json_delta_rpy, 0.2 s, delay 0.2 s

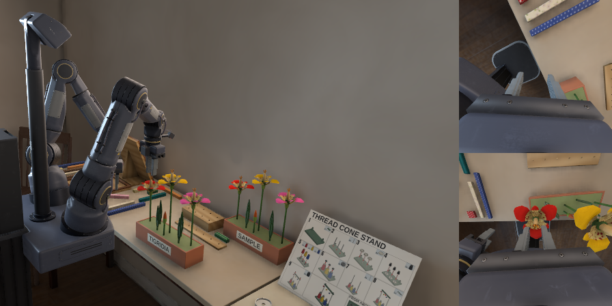R 387 -71 300, 0 3 -100, 6 -100 -3, 24. L 302 119 182, 0 0 -100, 86 -50 -1, 50. Base. Camera -552 -1445 925, 68 67 -30, 72 -69 8

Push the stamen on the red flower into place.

{"right": {"position": {"x": 0.4, "y": 0.7, "z": -11.7}}}
